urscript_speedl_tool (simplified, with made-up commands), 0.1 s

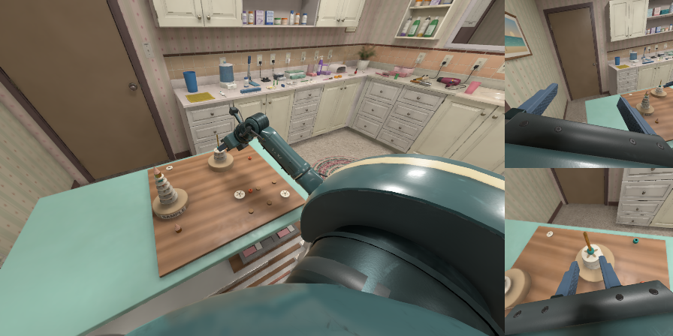R -112 369 578, -60 66 45, 60 0 80, 37. L -479 46 -111, -38 7 92, 87 38 33, 110. Base. Head -43 40. Camera 1361, 0 64 77, 100 0 0

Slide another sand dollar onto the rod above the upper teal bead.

right: speedl(in_tool([-0.091, -0.095, -0.150, 0.03, -0.37, -0.03]), a=5)
right: rq_move(134)
left: speedl(in_tool([0.000, 0.000, 0.000, 0.00, 0.00, 0.00]), a=5)
left: rq_move(0)
set_base([0.000, 0.000, 0.00])
set_head([0.00, 0.00])
